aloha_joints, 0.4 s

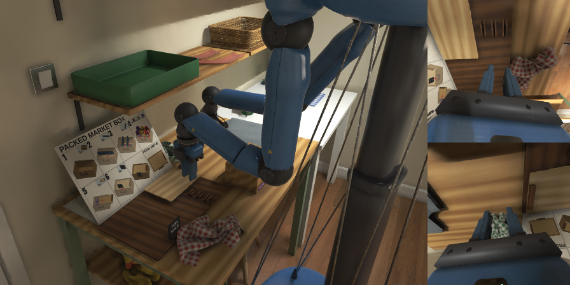R joints -27 25 67 -2 -82 12, 569 28 120, 17 4 -98, -27 96 -1, 34. L joints 10 -7 118 1 -111 82, 377 268 165, 0 -1 -100, -100 -4 0, 24. Torso joints 792. Base. Camera -367 870 815, 63 -61 -48, -69 -72 0
[0.181, -0.125, 2.056, 0.011, -1.932, 1.437, 0.25, -0.479, 0.443, 1.170, -0.042, -1.440, 0.206, 0.36, 0.792, 0.000, 0.000, 0.000]

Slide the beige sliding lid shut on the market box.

[0.403, -0.045, 1.975, -0.003, -1.936, 1.318, 0.33, -0.609, 0.561, 0.926, -0.075, -1.301, 0.357, 0.32, 0.792, 0.000, 0.000, 0.000]
